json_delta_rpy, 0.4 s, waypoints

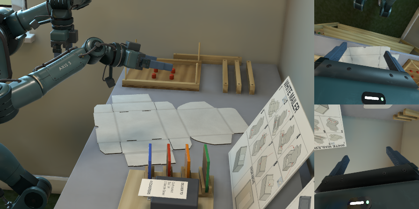R 666 -112 1075, 86 43 -27, -48 87 -14, 110. L 352 -20 1022, 0 0 -100, 0 100 0, 110. Base. Camera 801 -1561 1575, -9 91 -40, 99 11 2

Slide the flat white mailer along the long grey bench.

{"right": {"position": {"x": -23.0, "y": -27.9, "z": -63.0}, "rotation": {"roll": 6.5, "pitch": 32.7, "yaw": -16.5}}, "left": {"position": {"x": 0.0, "y": -0.1, "z": -0.1}}, "base": {"forward": 0.1, "left": 0.1, "turn_left": 0.0}}
